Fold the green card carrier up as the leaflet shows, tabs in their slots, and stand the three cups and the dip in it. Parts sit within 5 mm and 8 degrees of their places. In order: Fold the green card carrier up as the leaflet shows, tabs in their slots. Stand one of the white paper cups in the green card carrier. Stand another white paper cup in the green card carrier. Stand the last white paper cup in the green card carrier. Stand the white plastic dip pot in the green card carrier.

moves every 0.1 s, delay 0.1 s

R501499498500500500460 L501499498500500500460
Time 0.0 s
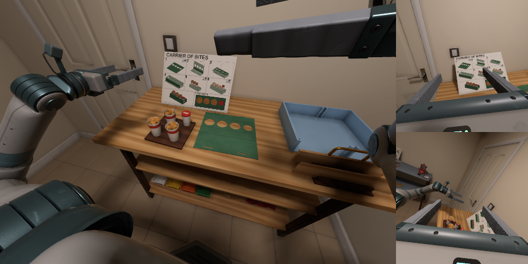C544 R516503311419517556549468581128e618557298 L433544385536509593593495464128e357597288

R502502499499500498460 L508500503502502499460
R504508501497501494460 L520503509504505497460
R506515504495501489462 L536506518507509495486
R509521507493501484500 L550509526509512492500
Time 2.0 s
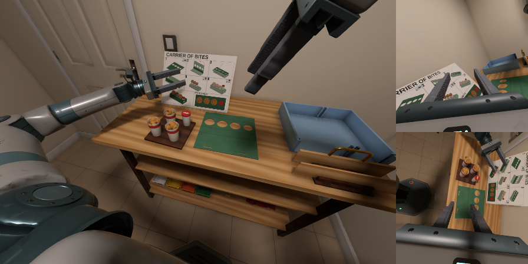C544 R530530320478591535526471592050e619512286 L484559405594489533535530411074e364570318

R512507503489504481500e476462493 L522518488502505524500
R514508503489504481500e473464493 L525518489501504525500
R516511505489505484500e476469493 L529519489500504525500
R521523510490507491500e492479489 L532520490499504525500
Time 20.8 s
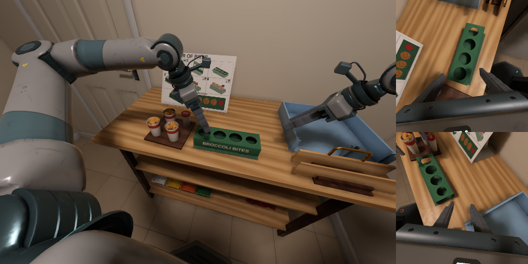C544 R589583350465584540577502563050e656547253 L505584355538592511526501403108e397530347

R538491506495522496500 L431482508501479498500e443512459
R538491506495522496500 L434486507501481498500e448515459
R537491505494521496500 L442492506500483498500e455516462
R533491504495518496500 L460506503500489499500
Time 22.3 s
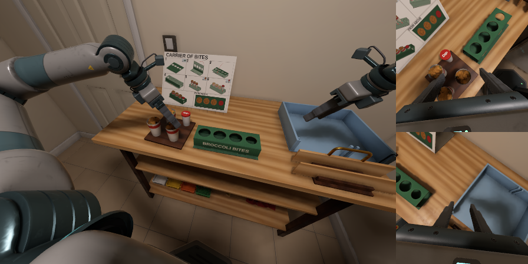C544 R610578354489591541596500527050e656539253 L475584359536591523554500416108e369540326

hold
hold
hold
L501499499500500500463
hold
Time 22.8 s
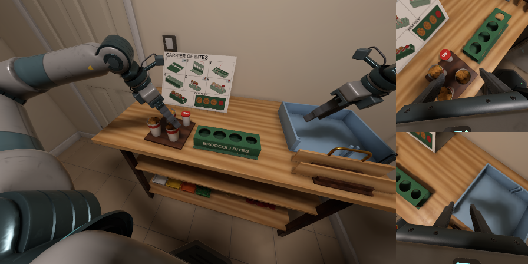C544 R610578354489591541596500527050e656539253 L475584358536591523554500416108e369540326

hold
hold
L500503499
L501512499
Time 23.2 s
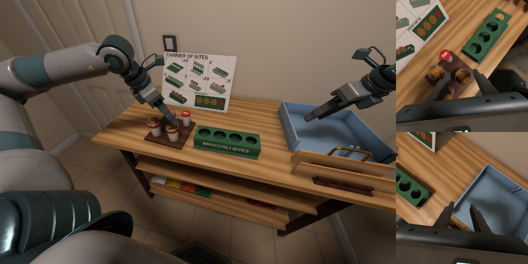C544 R610578354489591541596500527050e656539253 L475584358536591523554500416071e370540326

L502520499
L502526498
L501526498
L500522498
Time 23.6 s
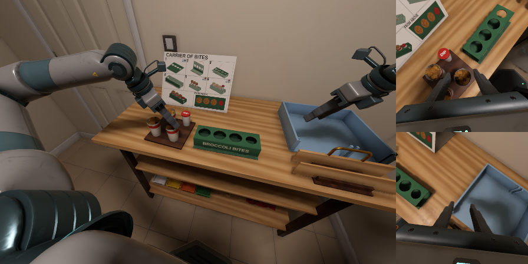C544 R610578354489591541596500527050e656539253 L475589359535591523554500416071e369541326

R500499499 L500515499
hold
hold
hold
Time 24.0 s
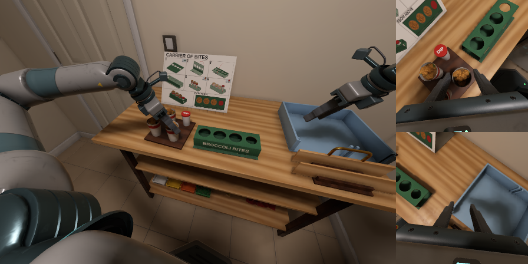C544 R610578354489591541596500527050e656539253 L475595358536591523554500416071e369544326

hold
L500499498500500500482
hold
hold
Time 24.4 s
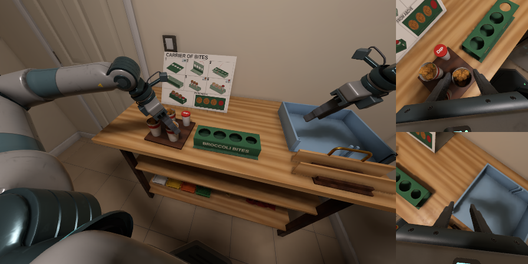C544 R610578354489591541596500527050e656539253 L475596359536591523554500416056e369544326

L500499499
L500497499500500500496
L501485499
L504473500
L519466503500498500500
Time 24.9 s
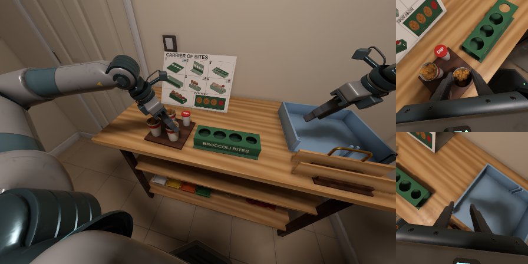C544 R610578354489591541596500527050e656539253 L476594358536591523554500416057e369543326

L536467506500496500500e535471530
L553475508500495500500e551466540
L564483507501494500500
L569489503501494500500
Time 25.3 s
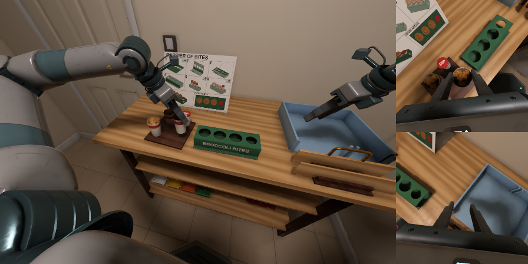C544 R610578354489591541596500527050e656539253 L487584361534591524557500418057e378536334

L571491499501494499500
L570491494500494499500e574474534
L570491490500494499500e576473528
L569490485500493499500e578471522
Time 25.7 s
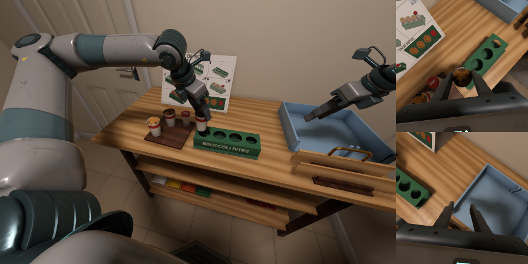C544 R610578353489591541596500527050e655539252 L510581361533591526563500422057e400526347

L568490481501493499500
L567491478501493499500
L562494476501493500500
L548505479500495500500
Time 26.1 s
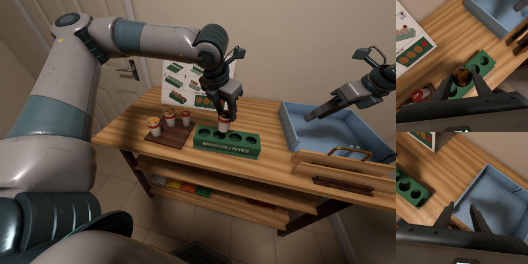C544 R610578353489591541596500527050e655539252 L532579356530591529569500427057e425517354

L531516485
L514517492500498499500
hold
hold
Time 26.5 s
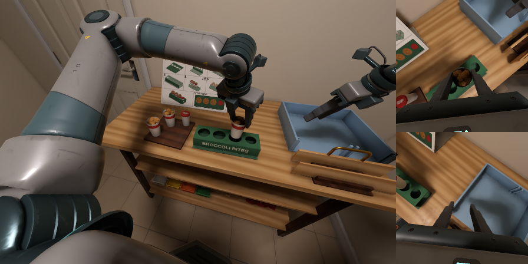C544 R610579353488591541596500527050e655539252 L542583352529591531572501430057e441515356

hold
hold
R500499499
hold
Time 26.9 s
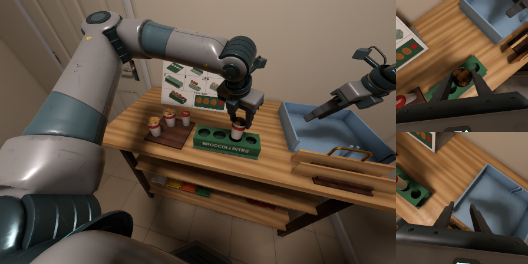C544 R610578353489591541596500527050e655539252 L543583352529591531572500431057e442516356

hold
L498499500
hold
hold
hold
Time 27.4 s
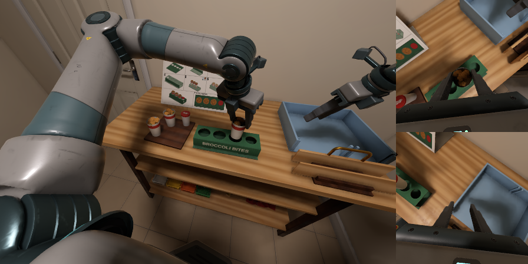C544 R610578353488591541596500527050e655539252 L543583352529591531572500431057e442516356

L498509500e500505502
L498520500e501510504
L498531500e502516506
L498535500
L499531500
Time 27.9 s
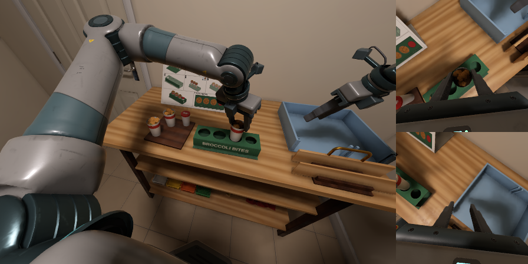C544 R610578353489591541596500527050e655539252 L542589352529591531572500431057e442518357

L499524499
L499513499
L499506498
hold
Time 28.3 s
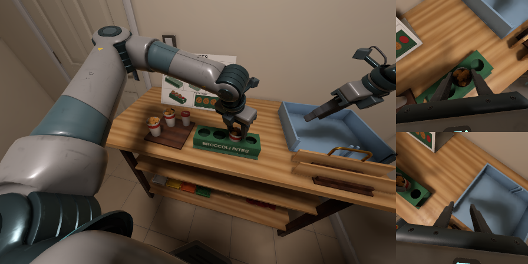C544 R610578353488591541596500527050e655539252 L542597352529591531572500431057e443523359

L499500499
hold
hold
L499500499500500500515
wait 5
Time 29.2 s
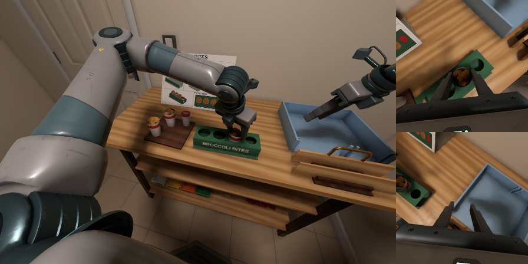C544 R610578353488591541596500527050e655539252 L542598352529590531572500431057e443524359

hold
hold
L499492500
L499479500
L493466502
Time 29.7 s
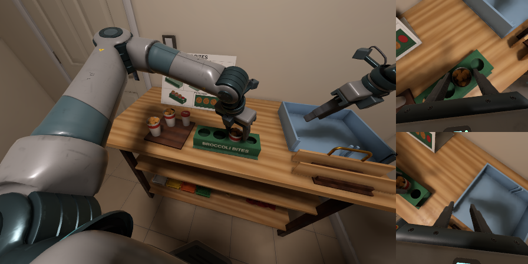C544 R610578353488591541596500527050e655539252 L542598352529591531572500431072e443524359

L481459506e475480491
L465464512
L450476518500499500500
L440488523
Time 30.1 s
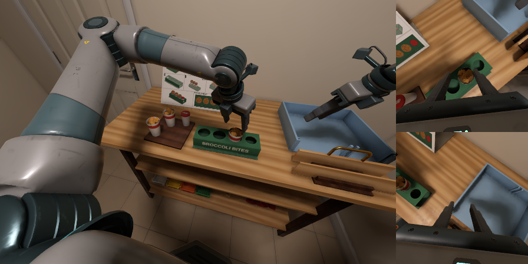C544 R610578353488591541596500527050e655539252 L537586354529590531572500431072e436518356

L435495526500498500500e430514487
L434497527e430516483
L434497527500498500500e432517479
L433497525e435521476
